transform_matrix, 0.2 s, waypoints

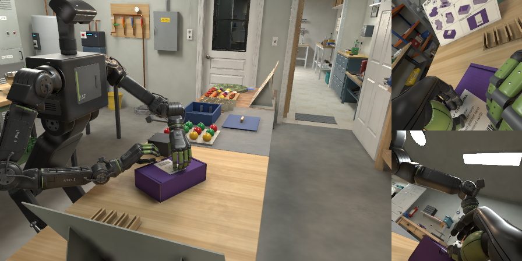R 395 -28 102, 66 66 -37, 27 26 93, 17, tips 15 31 125, 21 63 126, 4 62 125, -12 63 122, -28 65 109. L 499 -58 91, 1 -2 -100, -53 85 -2, 15, tips 15 -31 124, 21 -62 125, 4 -62 125, -13 -63 121, -28 -65 109. Base. Camera 853 -1035 617, -26 90 -34, 96 28 3
right matrix: -0.706 0.268 0.656 0.395 0.708 0.259 0.657 -0.028 0.006 0.928 -0.372 0.102; gripper: 0.017; thumb: 0.015 0.031 0.125; index: 0.021 0.063 0.126; middle: 0.004 0.062 0.125; ring: -0.012 0.063 0.122; little: -0.028 0.065 0.109
left matrix: -0.847 -0.531 0.010 0.499 -0.531 0.847 -0.018 -0.058 0.001 -0.020 -1.000 0.091; gripper: 0.015; thumb: 0.015 -0.031 0.124; index: 0.021 -0.062 0.125; middle: 0.004 -0.062 0.125; ring: -0.013 -0.063 0.121; little: -0.028 -0.065 0.109
base: 0.000 0.000 0.000

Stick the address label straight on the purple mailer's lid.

right matrix: -0.712 0.293 0.638 0.378 0.702 0.280 0.655 -0.034 0.014 0.914 -0.405 0.115; gripper: 0.022; thumb: 0.015 0.028 0.125; index: 0.021 0.066 0.126; middle: 0.004 0.065 0.126; ring: -0.012 0.066 0.122; little: -0.028 0.068 0.109
left matrix: -0.848 -0.531 -0.003 0.497 -0.531 0.848 0.007 -0.053 -0.001 0.007 -1.000 0.086; index: 0.021 -0.059 0.125
